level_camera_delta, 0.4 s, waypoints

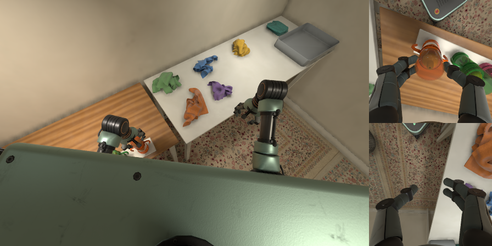R 295 627 322, -1 100 7, -69 -6 72, 51, tips 0 -35 145, 12 34 146, -12 34 146. L -252 710 223, 0 100 4, -67 3 -74, 46, tips 0 32 144, 12 -32 146, -12 -32 146. Base. Camera 874, 0 91 42, 100 0 0

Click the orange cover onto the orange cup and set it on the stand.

R500500500500500500501t500500500i500500500m500500500 L498509503499500499485t500462484i500531489m500531490 B500500500
